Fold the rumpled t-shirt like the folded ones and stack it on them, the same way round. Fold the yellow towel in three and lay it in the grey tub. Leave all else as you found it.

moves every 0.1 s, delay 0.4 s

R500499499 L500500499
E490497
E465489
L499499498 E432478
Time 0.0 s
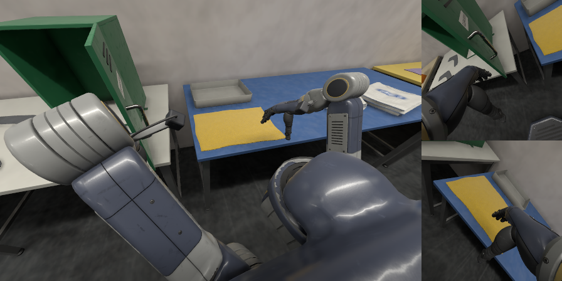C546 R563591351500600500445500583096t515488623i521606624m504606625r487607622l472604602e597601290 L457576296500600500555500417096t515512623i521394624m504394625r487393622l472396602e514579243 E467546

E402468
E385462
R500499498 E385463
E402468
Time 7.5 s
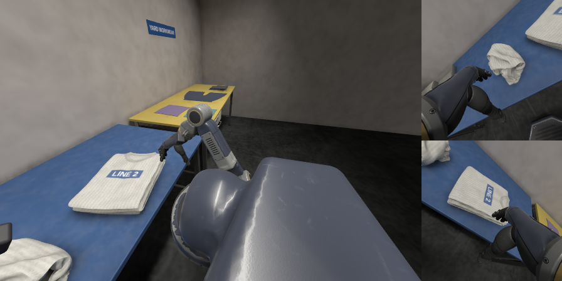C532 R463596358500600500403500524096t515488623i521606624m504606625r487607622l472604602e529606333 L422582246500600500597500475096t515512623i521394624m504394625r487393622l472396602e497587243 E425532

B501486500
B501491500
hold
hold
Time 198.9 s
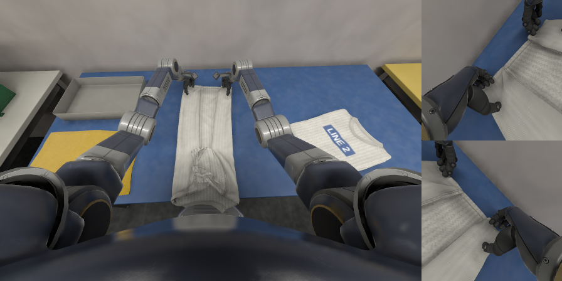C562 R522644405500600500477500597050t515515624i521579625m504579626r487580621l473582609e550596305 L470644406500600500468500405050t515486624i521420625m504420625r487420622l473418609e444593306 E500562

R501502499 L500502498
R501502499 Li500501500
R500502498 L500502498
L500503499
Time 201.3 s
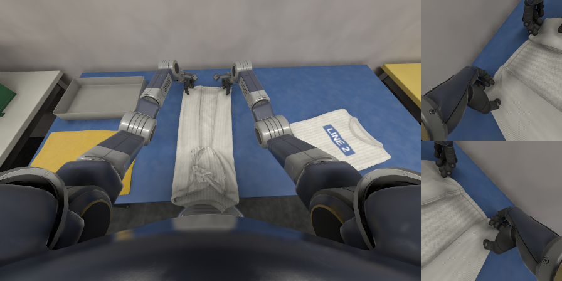C562 R522646405500600501477499597009t517544618i520564623m504570623r487574622l473576609e550596305 L470646406500600501468501405009t518456618i521436622m504429623r487426622l473424609e444594305 E500562

R502503495t501511496i499485496r500494500l500494500 L498503495t500491497i499515497r500507500l500506500
R502504495t501517492i499481494m501491498r500495500l500495500 L498504495t502485492i500519494m500508498l500505500
R501505495t501514494i499482495r500496500l500496500 L498505495t501487494i500518494m500507498r500505500l500504500
R502505495t502521489i499478492m501489497r500497500 L498505495t502480489i499521492m500509497l500503500
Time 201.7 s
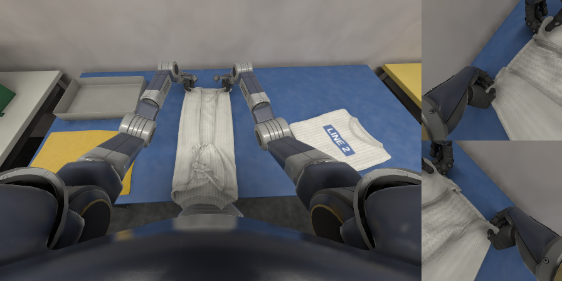C562 R522645404499600501477499597003t518547618i521564624m504565624r487564622l473566609e550598304 L469645405500600501468501405000t518451617i520437624m504438623r487435622l473434610e443595305 E500562

R502505495t503524486i499476490m500488495r500497500l500498500 L498505495t502478487i498522491m500509497r500503500l500503500
R502505495t503525485i499475490m500487495r500497500l500498500 L498505494t502477487i499524491m501510497r500503500
R502505495t503525485r500497499l500498500 L497505494t503477486m501510496l500502500
R502505495i502474490 Lt503476486i500525490m501511496l500502500
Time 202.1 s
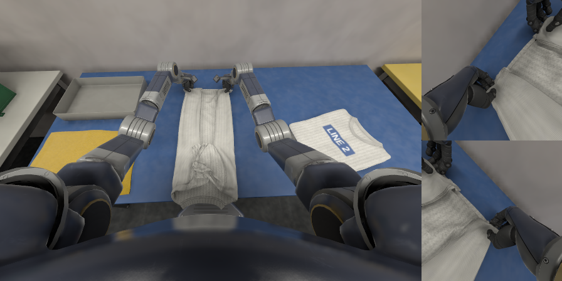C562 R522645404499600501477499597002t518547619i520563625m505564625r487561622l473562609e551599303 L469645405501600501468502405000t518452618i521437625m504439623r487440622l472438610e442596304 E500562

R502505495t504526484m501488495r500498500l500498500 L499505495t501474484i494525489m500512495r500503499l500503500
R502505495 L499505495i493524490
R502506496t504527484i503473489m501487495r501498500 Lm500512495
Rl500499500 Lt502473483i495526489r501502500l500501500
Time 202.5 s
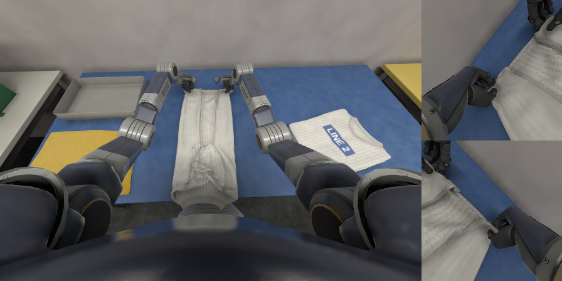C562 R523645403499600501477499597000t516547619i515563625m504562625r487558622l473559609e551600302 L469645404501600501468502405000t521452619i527439625m505440624r487443622l472441610e442598303 E500562

Rr500497499 Li504526489l500501500
R500505497t502528483i497472488m500486494l500499500 Lt503472483i503527489
Lt502471482i499527488m501511495r500501500l500502500
Rl500499500 Lr500501500
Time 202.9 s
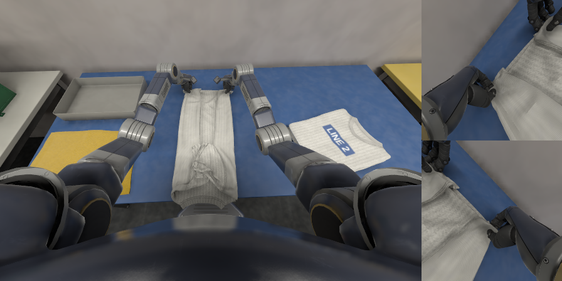C562 R523645402499600501477498597000t519547619i523563626m504562625r488558622l473558609e551601302 L469645403500600501468501405000t517452619i517439625m504443624r487446621l472444610e441598303 E500562

Rr501498500 Lr500502500
hold
hold
Ri502471488l500499500
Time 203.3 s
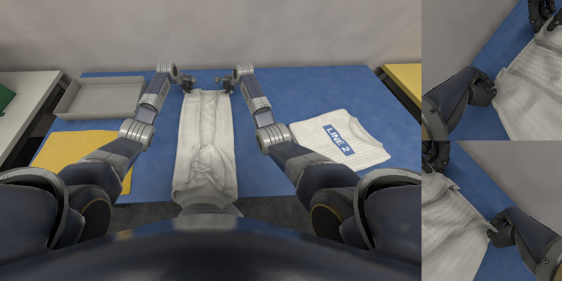C562 R523645402499600501477499597000t517547620i518564626m503561625r487556622l473557609e552601302 L469645403501600501468501405000t519452620i520439626m505443624r488447622l472446610e441598303 E500562

R502503498m502486494 L498503497
R502497495500500500500r500498499 L498497495500500500500
R501492493501500500500t503529482m501486494 L499493493501499500500m500512495
R501488493502500500500 L499488492502499499500i500528488
R501486493503500500500i501471487 L500486492503500499500t502471482l500501500
R500486493503500500500t503530481i501470487r500498500l500499500 L500486493i500529487
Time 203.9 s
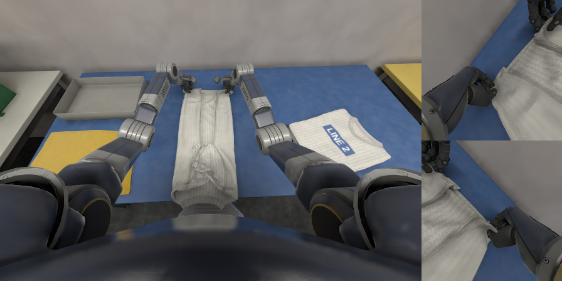C562 R523644400499600501476499597000t518547620i519563626m505560626r488555622l473556609e552602300 L468644401501600501468502405000t519451620i520439626m505443624r488448622l472446610e441599301 E500562

R500487493502500500500 L500487494502500500500t502470481m500511494r500501500
R500487494502501500500i501470487 L500487494502500499500m500511494l500501500
R500485493503500501500m501486493 L500485492503500499500t502470480i499530486r500502500
R500482489504499501500r500498499 L499482489504500499500l500501500
